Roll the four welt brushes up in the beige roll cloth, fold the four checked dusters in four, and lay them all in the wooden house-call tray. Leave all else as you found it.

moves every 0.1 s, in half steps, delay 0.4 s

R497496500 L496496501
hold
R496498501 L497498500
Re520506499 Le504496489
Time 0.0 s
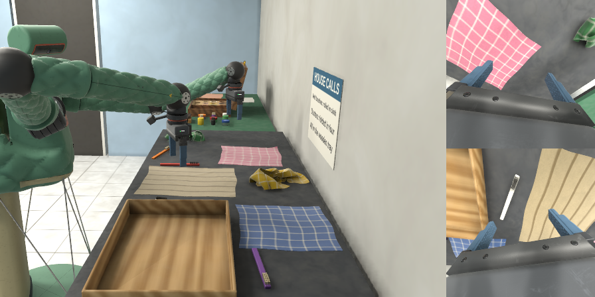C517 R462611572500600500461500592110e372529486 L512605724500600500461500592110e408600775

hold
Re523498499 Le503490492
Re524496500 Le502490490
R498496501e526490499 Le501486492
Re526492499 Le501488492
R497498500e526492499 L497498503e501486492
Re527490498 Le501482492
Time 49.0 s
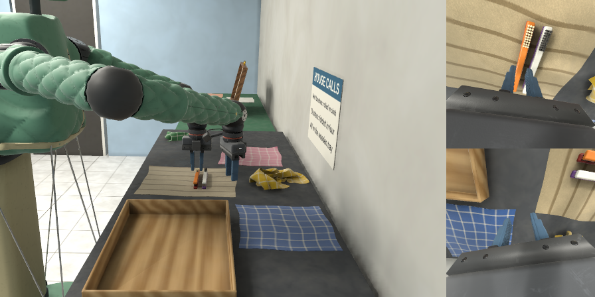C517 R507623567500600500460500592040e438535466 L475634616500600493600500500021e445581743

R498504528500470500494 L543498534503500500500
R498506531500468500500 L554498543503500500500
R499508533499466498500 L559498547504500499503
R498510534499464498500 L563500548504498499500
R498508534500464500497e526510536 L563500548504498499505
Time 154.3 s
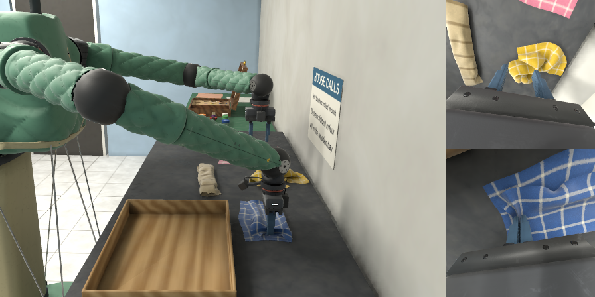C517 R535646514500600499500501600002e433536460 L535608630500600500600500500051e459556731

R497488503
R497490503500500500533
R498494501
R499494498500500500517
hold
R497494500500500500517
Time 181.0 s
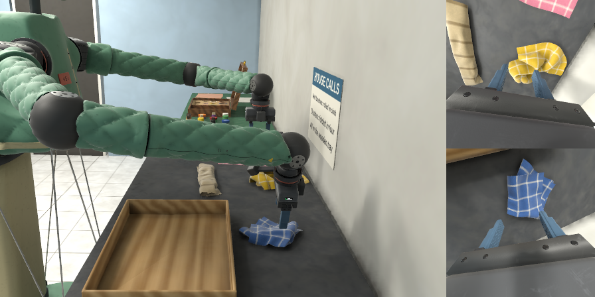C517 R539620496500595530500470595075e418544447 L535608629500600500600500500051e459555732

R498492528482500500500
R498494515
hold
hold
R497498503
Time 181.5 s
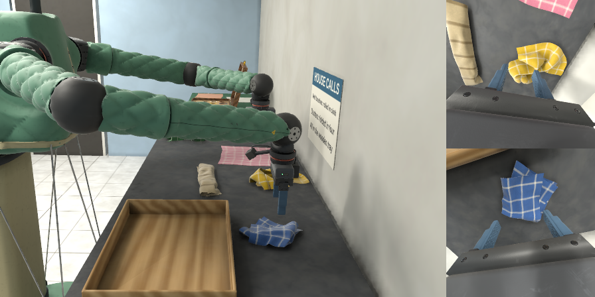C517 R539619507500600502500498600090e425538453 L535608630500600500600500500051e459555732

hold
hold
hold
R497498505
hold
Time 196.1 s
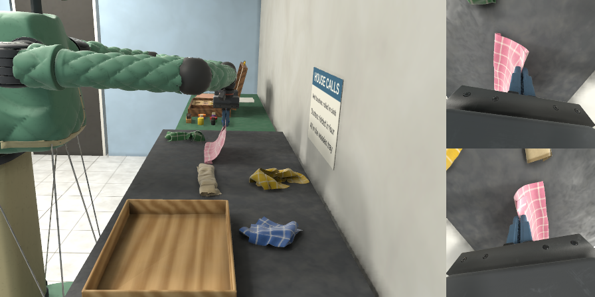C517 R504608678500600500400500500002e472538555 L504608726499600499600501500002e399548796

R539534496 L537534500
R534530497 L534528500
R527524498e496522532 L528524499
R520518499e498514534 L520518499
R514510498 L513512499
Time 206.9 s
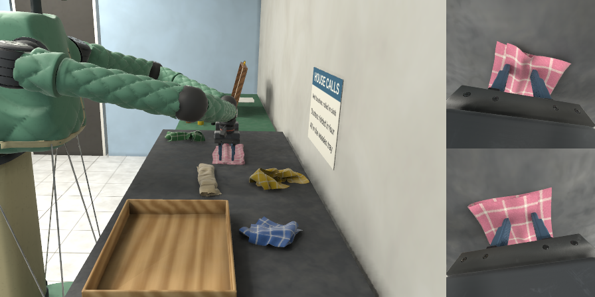C517 R504646679500600500400500500044e470558560 L504646725500600500600500500044e401560793

R490498498 L490498498
R493498498
R496496498 L496496498
R497482500 L497482497
R496466498502500499504 L497466497500500500504
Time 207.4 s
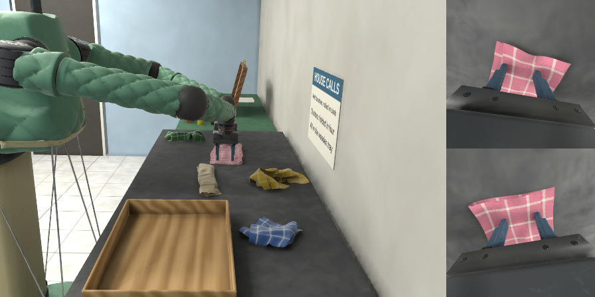C517 R502646679500600500400500500056e470558560 L502646725500600500600500500055e400559794

R496456498 L496456498
R497456497 L496456498
R497470497 L499470498
hold
L499498498
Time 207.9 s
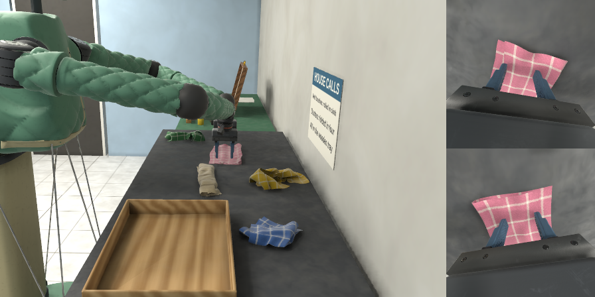C517 R502641679500600501400500500060e470556559 L502641725500600500600500500060e399558794

hold
hold
hold
R506492500500492500503 L492490497499492498503
R514488501503484500505e500498518 L485486495496484498506
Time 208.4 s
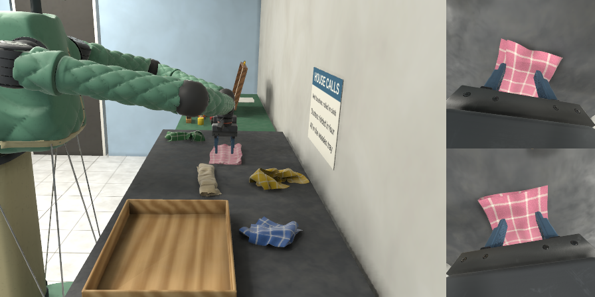C517 R502637679500600501400500500060e471554558 L502638725500600500600500500059e399557795

R521484506506476500500 L478484493494476500500
R524482506508472501503 L475482490492470499507
R528480508508468501500 L477480488492466499500
R529482506507464502500 L477480488493464498500
R525486510508464503500 L478486484493466498500e491496505
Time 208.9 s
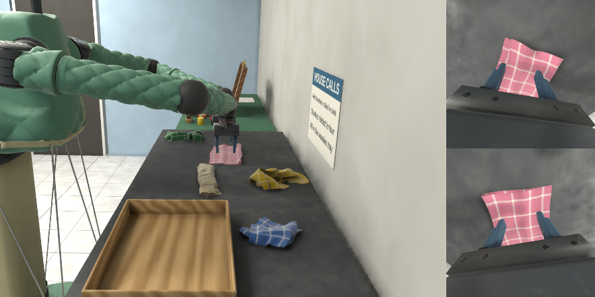C517 R504636680500600502401500490065e471552559 L499636724500600497599500510065e396556796

R522490510507466502506 L483490486493466498506
R518492511507466502500 L487492485493466498500
R515496514505468503503 L490494485495468497503
R515498514505468503500 L491498481495468497500
R514496517504468502503e494510545 L492498478496468495503
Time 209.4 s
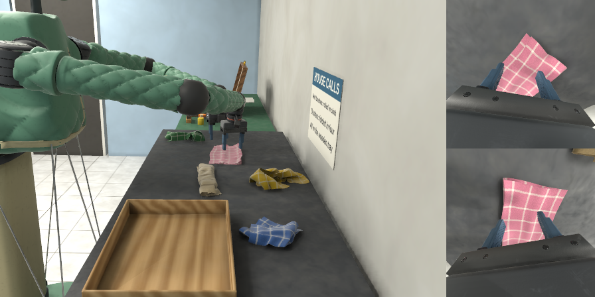C517 R512633682496600508408500460074e471554560 L494633721504600491592500540073e391554799

R514494519504466502500e494508551 L493496477496466495500
R511494522505466503504e493512556 L493494474496466495504
R510498521504468505500 L493496474496468495500
R510496521503468503503 L496496474496468495503
R507496523504468502500 L496496474497468497500
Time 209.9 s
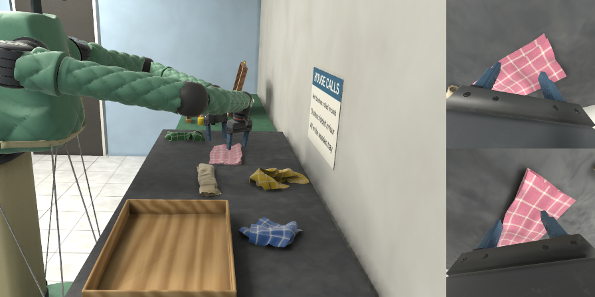C517 R516632687490599511425499434080e470555567 L493632717510599489575500566079e389555800

R506496522504470502503 L496496474497468497503
R503498519503470503500 L497496476497470497500
R500498516501470502500 L497498479497472497500
R496500514501472502500 L500500482499472498500
R495502512501472502504e486508563 L501502483500470497505e522512489
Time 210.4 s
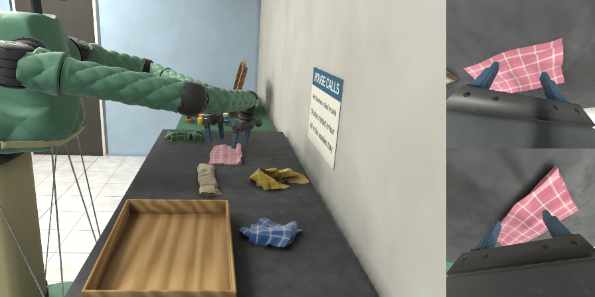C517 R519632693484598510447500415090e468557577 L492632711517598490553500585089e390557799

R493506514500470503500e483506565 L503506482500470497500e522512486
R495508512501470502500 L504508483500470497500
R493510514501472502500 L506512482500472497500
R494512511500472503504 L507514483500472497503
R494512511500474503500 L505514485500476497500
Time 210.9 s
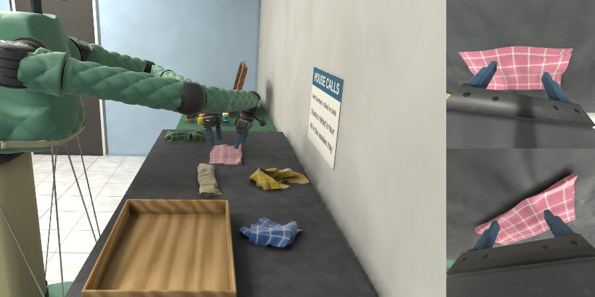C517 R519634698479598506471499404094e466558586 L493633706521598494528500596094e393559797

R494510508500478500500 L505510488500478497500
R494508505500484500500 L504508489499484498500
R494504502500488500500 L502504493499488498500
R497502500 L499502496
R496498498502498499505 L497498497500498500505
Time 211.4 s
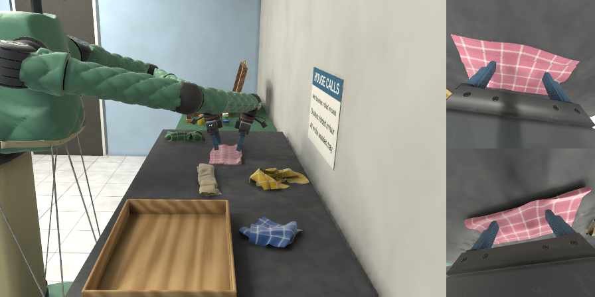C517 R518638701476597500495499400098e463560595 L495637703524597499505500600097e397563794

hold
R497496497 L499496498
R497496500500500500497
L499496498502500499505
L499496498502500499505
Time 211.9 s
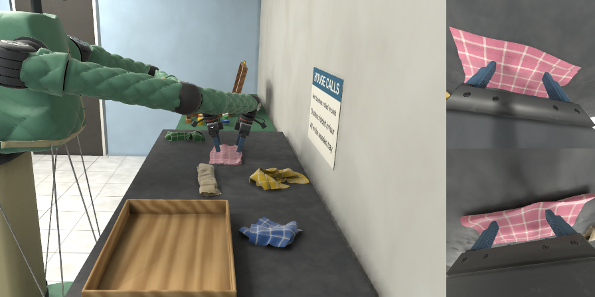C517 R518639702476597499501500400103e463561596 L495639702524597500499500600097e397565794

L497496497500500500505
L497498497500500500497
hold
R497496497
hold
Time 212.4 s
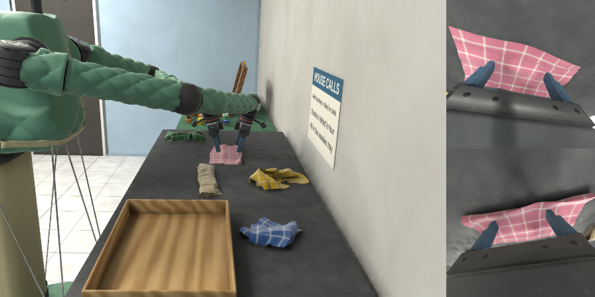C517 R518639702476597499501500400100e463561597 L495639702525597500500500600102e397565794

hold
R495500497 L502500499
R495506497 L504504499
R495510497 L506510498
R493512495 L506512498
R492512497 L506514498
R495512497500502500500 L503512497
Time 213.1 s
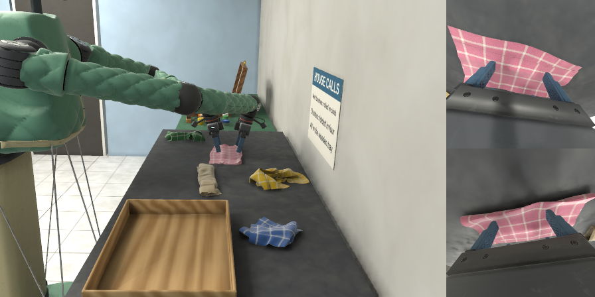C517 R517640702476597499501500400100e463561597 L496639702525597500499500600100e398565793

R496510498 L500512497501500502500
R497510497 L499510498
R497508497e485508534 L499508498500500500500
R497508497e485506532 L497506500
Le507500496
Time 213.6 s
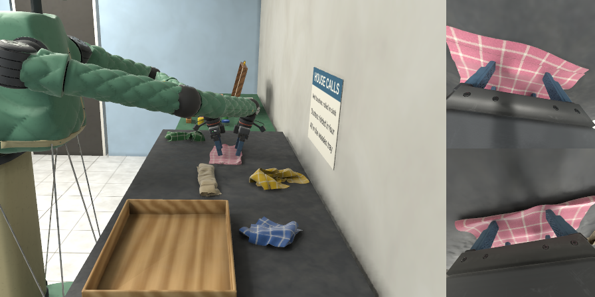C517 R517644702476597500500500400100e462564597 L497644702524597500500500600100e399567792

R497502497
R497502497500500500500 L499502498
hold
hold
R497502497500500500490 L496502498500500500490
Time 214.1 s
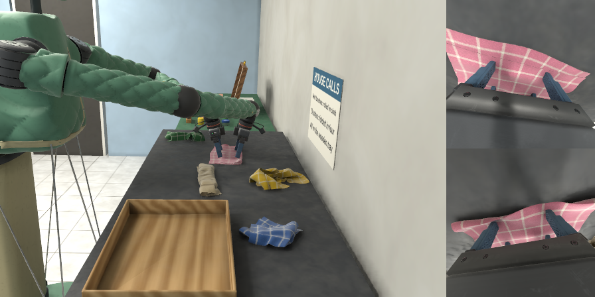C517 R517645702476597500500500400100e462563597 L497645702524597500500500600100e399567792

R495502497500500500490 L496502498500500500490
R493502498500500500490 L493502498500500500490
R493502498500500500490 L493502498500500500490
R493502498500500500490 L493502498500500500490
R492502497500500500490 L493502498500500500490
R492502497500500500490 L493502498501500502490
R492502497500500500490 L493502498501500502490
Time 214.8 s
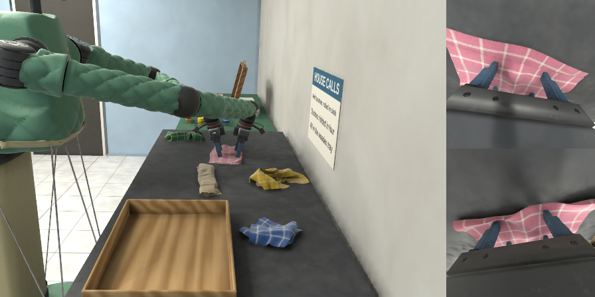C517 R516645702475597500500500400081e462564597 L497645702524597500500500600081e399567792

R493502498500500500490 L493502498500500500490
R493502498500500500490 L494500500500500500490
R492502497 L493500498
R493502495500500500490 L493502498500500500490
R493502495 L493500498
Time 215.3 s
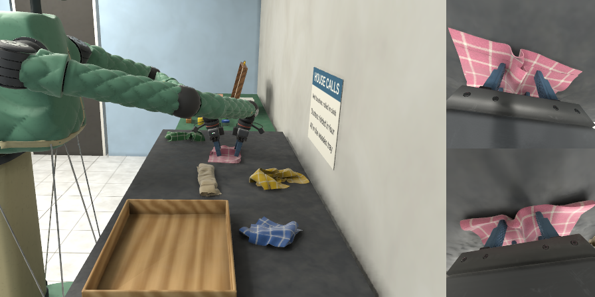C517 R515645702476597500500500400060e462564596 L496645702524597500500500600060e398567792

R493502498500502500490 L493500498500498500490
R493502498 L493502498501500502490
R495502497500500500493 L493502498501500502493
R493502495 L493500498
R492502497500500500490 L493500498500500500490
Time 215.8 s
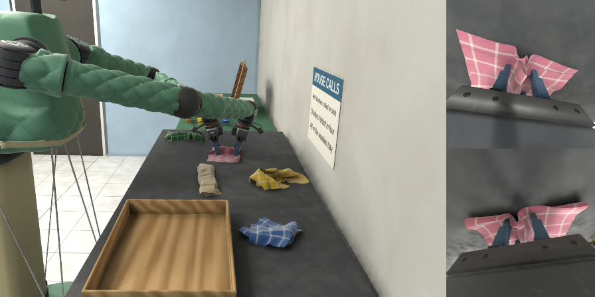C517 R514645702476597500500500400032e462564596 L495645702525597500500500600032e398567793

R493502498500500500490 L493500498500500500490
R493502498500500500493 L493502498500500500494
R493502498 L493502498
R493502495 L492500497500500500495
R492502497 L492500497500500500495
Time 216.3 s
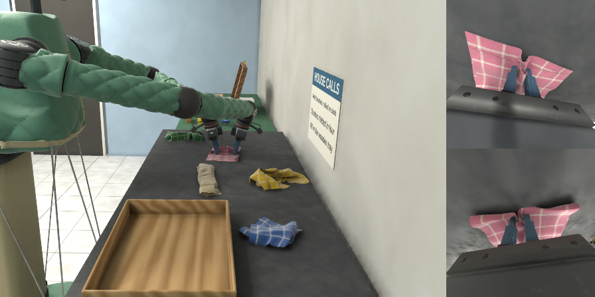C517 R513645702476597500500500400015e463564595 L494645702524597500500500600015e397566793

hold
hold
hold
hold
hold
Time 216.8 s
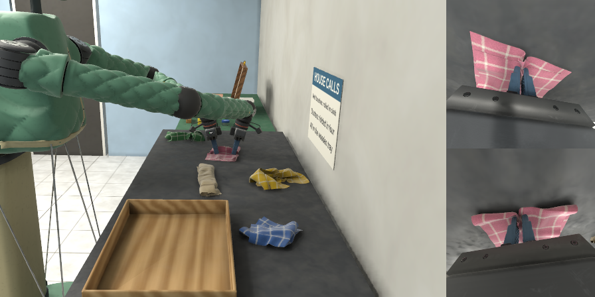C517 R512645702476597500500500400009e463564594 L493645702525597500500500600005e397566794

hold
R496494498 L496494498
R496484498 L496484498
R497474497502500499495 L496472498
R497464497 L496464498
R499460496 L495460497
R499460496 L495460497
R500462497e497482524 L496460498
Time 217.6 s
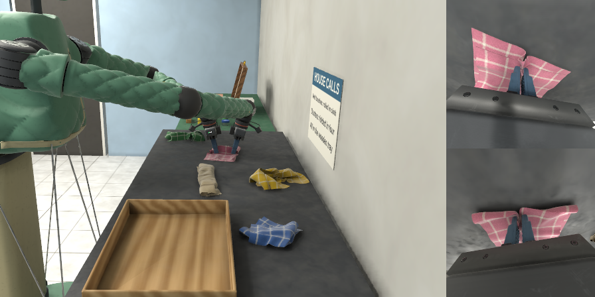C517 R512643702476597500500500400008e463563593 L493643702525597500500500600005e396566794

R499464498 L497466500
R499470498 L497472497
R500480497 L497480497
R500488497 L497486497
hold
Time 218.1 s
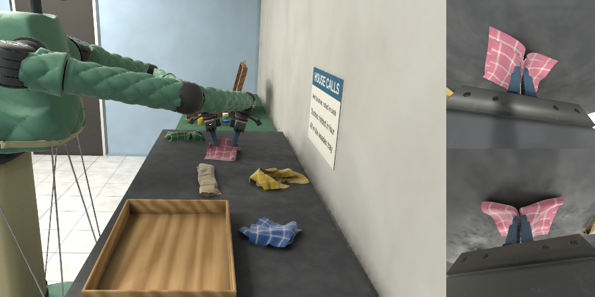C517 R512634702476597500500500400005e465557591 L492633702525597500500500600005e396562795

hold
hold
R499484498500502500500 L497484500500502503500
R500472497 L498472501500504503500
R503460497500506500500 L503460503500506500500
R503456497500508500500 L503456503500508500500
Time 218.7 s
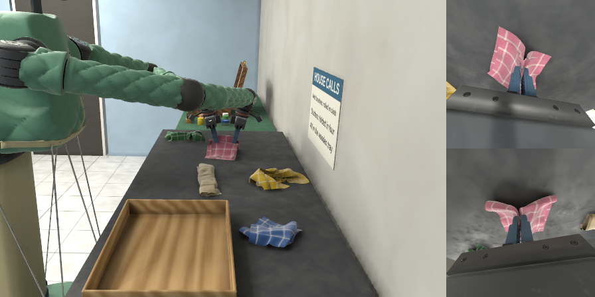C517 R513631702476597500500500400005e465556591 L492631702525597500500500600005e396562795

R506450498500510500500 L505452506500510500500e503482503
R507448499500512500500 L507450508500512500500e503480503
R508450501500514500500 L508450509500514500500
R507458499499516498500 L509456511500514500500
R509466498499516498500 L511466509500514500500
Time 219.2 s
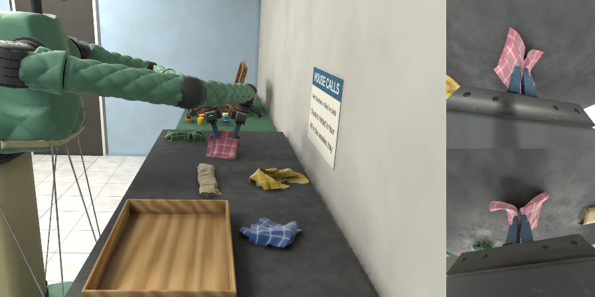C517 R513624702475597501495500400005e466553589 L493623703524597499505500600005e395558796

R511474498500516500500 L511476509502516499500
R511484498502518499500e496496522 L515484511502518499500
R513492499502520499500 L517490514502520499500
R517494498503524497500 L522494513502524499500
R517494498503526497500 L526494515503526497500
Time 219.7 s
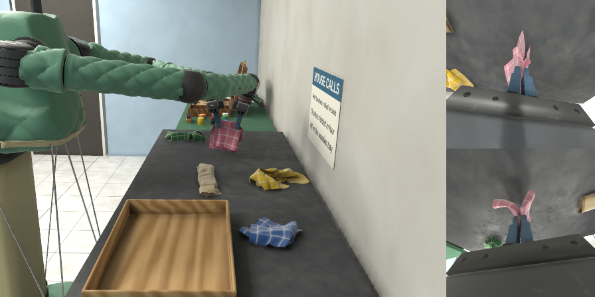C517 R516613702476597504482499402005e467548589 L496613706523597495517500598005e394554798

R520494499503528497500 L530494516503528497500
R523494502503532497500 L534494518503532497500
R524496500503534497500 L538494520503534497500
R524496500503536497500e496504522 L541494520503536497500
R526496499503536497500 L542494521503536497500
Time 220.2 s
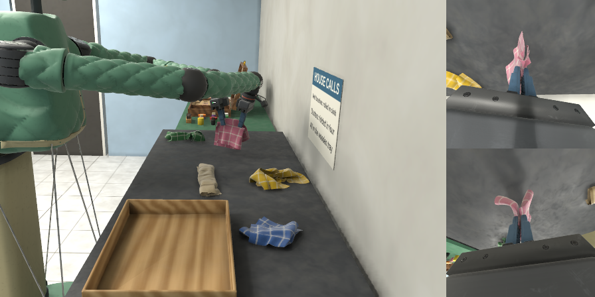C517 R521612703479597510463502407005e468547587 L503612710523597492537498593005e395553797

R527494500503538497500 L544494520503536497500e529500485
R527494500503538497500 L545494522503536497500
R528494499503536497500 L545494519503536497500
R527494498505534496500 L544496517503536497500
R527496498503534497500 L543496516503534497500
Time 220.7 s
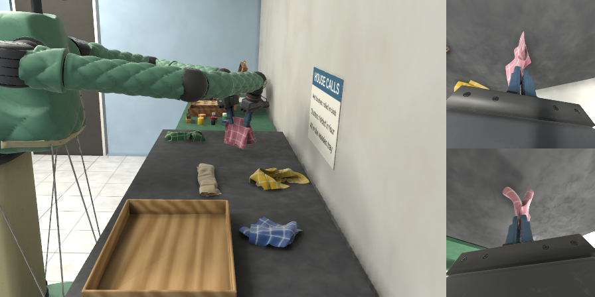C517 R528612703485597518436504424005e468547585 L513612716522597487564496576005e399553796

R526496499503534497500 L542496514503532497500
R526496499503532497500e493498532 L539496514503530497500
R524496497502530496500e492500531 L540496513503530497500
R526494499502530496500e490504535 L545496512502530496500
R525498502502530496500 L547498512502530496500
